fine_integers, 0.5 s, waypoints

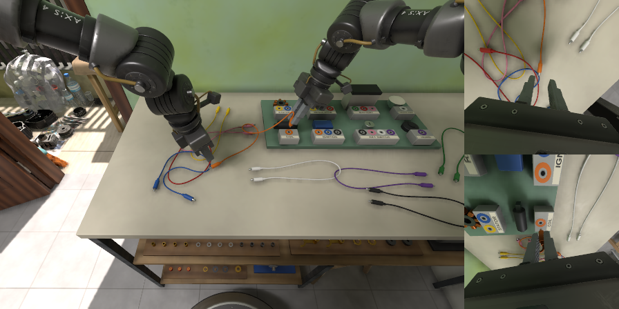R 633 -186 101, -9 33 -94, -97 -26 1, 10. L 510 71 87, 13 -23 -96, -87 -50 0, 28. Base. Camera 128 -1 536, 64 0 -77, 0 -100 0
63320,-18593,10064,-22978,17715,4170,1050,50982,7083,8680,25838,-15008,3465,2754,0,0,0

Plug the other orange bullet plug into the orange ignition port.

63343,-18467,9906,-22951,17741,4111,15,50903,7091,8249,25863,-15047,3444,2754,0,0,1
